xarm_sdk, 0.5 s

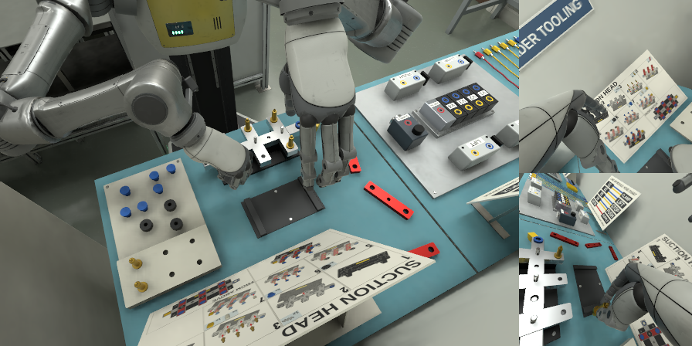R 604 2 116, 0 0 -100, 58 82 0, 0, tips 17 40 134, 17 62 135, 7 48 68, -11 47 60. L 694 92 326, 0 0 -100, -100 0 0, 104, tips 9 10 133, 25 -112 135, 7 -113 135, -11 -113 131. Base. Camera 911 -21 642, -50 13 -86, 25 97 0
right.set_servo_cartesian([604.0, 1.7, 115.6, -179.9, 0.1, 144.8])
right.set_gripper_position(0)
right.move_thumb(16.8, 39.6, 133.6)
right.move_index(17.2, 62.1, 134.8)
right.move_middle(7.3, 48.5, 67.8)
right.move_ring(-11.5, 46.7, 60.3)
left.set_servo_cartesian([694.0, 91.7, 326.0, 179.8, 0.1, -90.0])
left.set_gripper_position(850)
left.move_thumb(8.8, 9.9, 133.1)
left.move_index(24.9, -112.5, 134.8)
left.move_middle(6.5, -112.5, 135.3)
left.move_ring(-11.3, -113.2, 131.3)
base.move(0.0, 0.0, 0.0)

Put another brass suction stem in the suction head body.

right.set_servo_cartesian([538.7, 80.3, 123.2, -179.8, -0.4, 145.4])
right.move_thumb(17.8, 53.8, 128.8)
right.move_index(19.3, 49.1, 130.0)
right.move_middle(7.2, 47.9, 68.1)
right.move_ring(-11.0, 46.1, 60.4)
left.set_servo_cartesian([694.0, 92.4, 325.9, 179.9, 0.0, -90.0])
